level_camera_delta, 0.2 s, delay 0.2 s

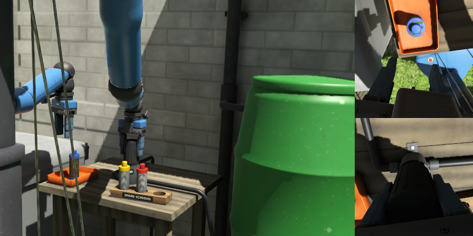R -155 377 1521, 0 100 -1, 94 0 -33, 58. L -399 309 1486, 0 100 1, 71 0 -70, 52. Base. Camera 1297, 1 16 99, 100 -4 0

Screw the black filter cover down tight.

R497503496500500500490 L500500501500500500500
